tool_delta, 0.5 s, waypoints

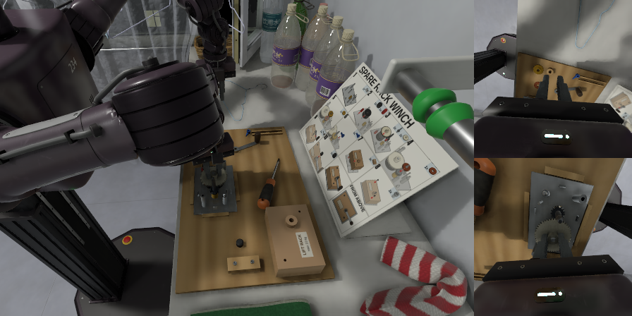R -66 565 485, 0 100 0, -93 0 -35, 21. L -62 471 729, 0 100 0, 96 0 26, 16. Base. Camera 626, 0 72 69, 100 0 0

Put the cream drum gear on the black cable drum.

R500500501500500500515 L500500500 B500500500
